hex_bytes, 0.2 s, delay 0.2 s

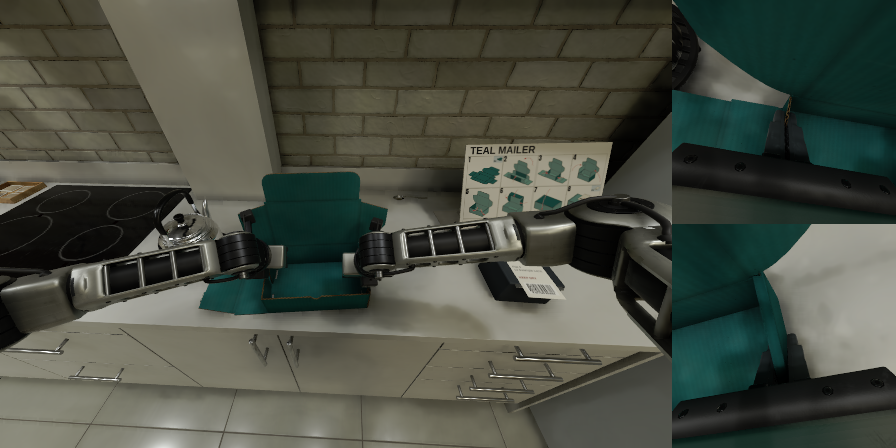R 67 475 352, -2 89 46, 100 1 2, 10. L -165 449 374, -1 80 60, 100 0 2, 2. Base. Head 0 41. Camera 1326, 0 66 75, 100 0 0

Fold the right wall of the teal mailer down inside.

8118027E9800800800EDB800800800800800800FFF800800800800800
